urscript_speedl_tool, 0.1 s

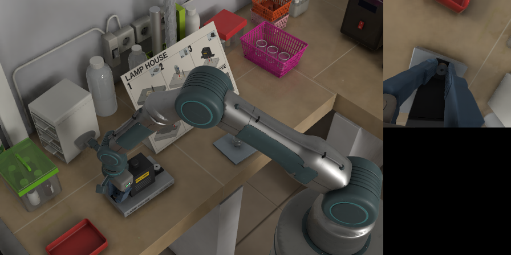R -243 1281 866, -12 99 10, -73 -16 66, 22. Camera 1328, 0 75 66, 100 0 0

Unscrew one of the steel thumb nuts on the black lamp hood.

speedl(in_tool([0.002, 0.001, 0.000, 0.00, 0.00, 0.00]), a=5)
rq_move(164)
